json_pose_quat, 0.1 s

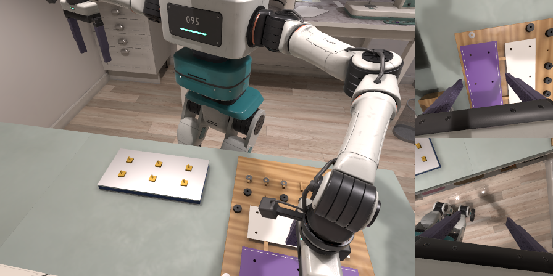R 299 -329 230, 0 0 -100, 0 -100 0, 128. L 523 520 63, 0 -1 -100, -92 -39 0, 122. Base. Camera 766 479 587, -61 -42 -67, -57 82 0
{"right": {"position": [0.299, -0.329, 0.230], "rotation": [0.001, -1.000, 0.001, 0.000], "gripper": 0.128}, "left": {"position": [0.523, 0.520, 0.063], "rotation": [0.003, 0.834, -0.551, 0.001], "gripper": 0.122}, "base": [0.000, 0.000, 0.000]}

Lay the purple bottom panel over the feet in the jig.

{"right": {"position": [0.299, -0.330, 0.230]}, "left": {"position": [0.523, 0.521, 0.055], "rotation": [-0.001, 0.834, -0.551, 0.000]}}
